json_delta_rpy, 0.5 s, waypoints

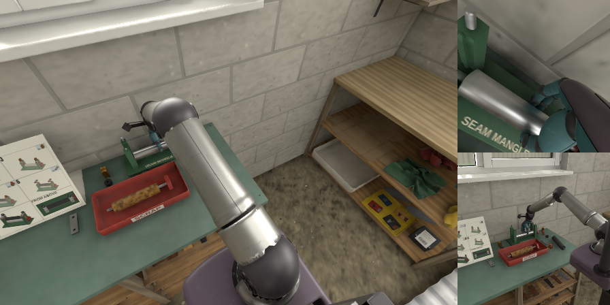R 722 89 53, -31 1 -95, 95 0 -31, 34, tips 15 23 124, 24 72 125, 6 72 125, -11 43 56, -22 42 51. Base. Camera 12 118 803, 55 -30 -78, -47 -88 0

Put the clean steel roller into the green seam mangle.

{"arm": {"position": {"x": -0.8, "y": 0.0, "z": 21.3}, "rotation": {"roll": 0.0, "pitch": 0.2, "yaw": 0.4}, "grip": 0.59, "thumb": {"thumb_x": -0.3, "thumb_y": -12.0, "thumb_z": 0.2}, "index": {"index_x": -0.3, "index_y": 11.6, "index_z": 0.1}, "middle": {"middle_x": -0.3, "middle_y": 11.5, "middle_z": 0.2}, "ring": {"ring_x": 1.0, "ring_y": -4.0, "ring_z": 4.0}, "little": {"little_x": 1.0, "little_y": -2.0, "little_z": 5.0}}}
